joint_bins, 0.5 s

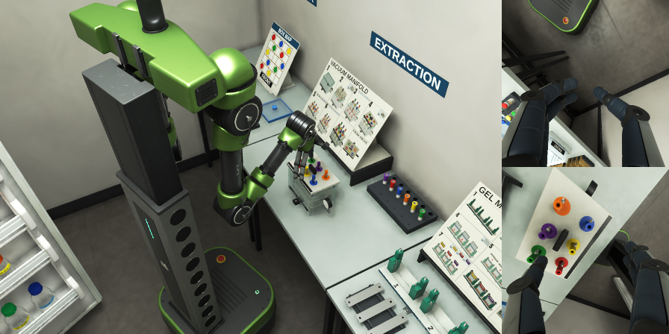R joints 4 -13 138 14 -93 160, 381 -220 1017, -8 -3 -100, -93 -36 9, 116, tips 0 -67 148, 12 66 149, -12 66 149. L joints 58 -16 128 -28 -95 -125, 202 482 946, 7 -12 -99, -50 86 -14, 22, tips 0 20 146, 12 -19 146, -12 -18 146. Torso joints 713. Base. Camera -482 -950 2148, 45 54 -71, 72 -69 -7

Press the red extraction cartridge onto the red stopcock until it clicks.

140 142 116 134 123 119 231 128 137 128 128 118 128 128 118 128 128 128 128 128 128 128 45 128 128 128 128 128 128 128 128 128 128 128 128 128
